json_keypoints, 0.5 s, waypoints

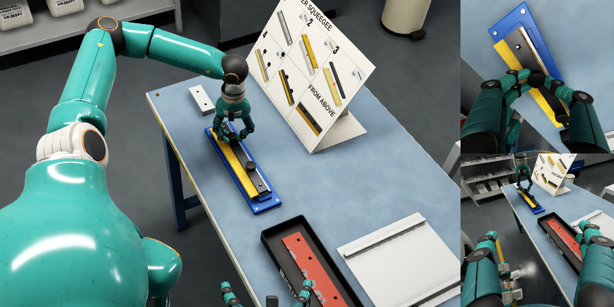R 335 -47 242, 24 86 -45, 96 -26 2, 126, tips 0 -75 146, 12 74 147, -12 74 147. L 394 475 70, 0 -2 -100, 94 -34 1, 18, tips 0 18 146, 12 -19 147, -12 -15 146. Base. Camera 178 -422 1120, 14 62 -77, 98 -22 1
{"right": {"points": [306.0, -149.6, 296.2, 264.5, -27.4, 240.9, 405.4, -65.7, 243.2], "thumb": [0.0, -74.9, 145.6], "index": [11.5, 73.6, 146.7], "middle": [-11.5, 73.6, 146.7]}, "left": {"points": [394.4, 477.0, 189.6, 412.4, 468.2, 69.7, 376.6, 481.3, 69.5], "thumb": [0.0, 18.1, 145.5], "index": [11.5, -18.8, 146.9], "middle": [-11.5, -15.4, 146.3]}, "base": [0.0, 0.0, 0.000]}

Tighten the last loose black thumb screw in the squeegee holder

{"right": {"points": [305.6, -149.1, 296.8, 264.1, -26.8, 241.4, 405.0, -65.2, 243.8]}, "left": {"points": [393.2, 479.7, 189.4, 393.7, 466.2, 69.6, 392.5, 490.2, 69.3], "thumb": [0.0, 6.9, 141.4], "index": [11.5, -8.6, 143.1], "middle": [-11.5, -8.1, 143.7]}, "base": [-0.1, 0.1, 0.000]}
